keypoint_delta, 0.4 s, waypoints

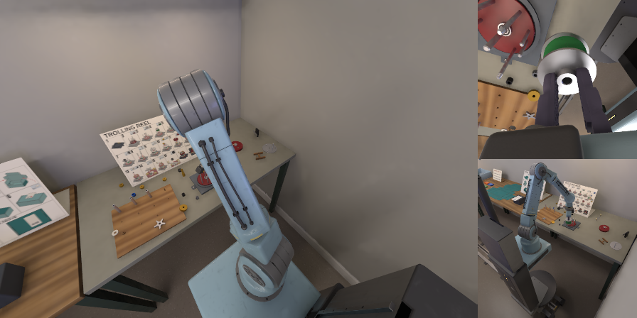R -108 560 501, 0 100 0, 94 0 -33, 19. Base. Camera 1512, 0 70 72, 100 0 0

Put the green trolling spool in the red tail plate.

R435465548509500497491500501 B500500500
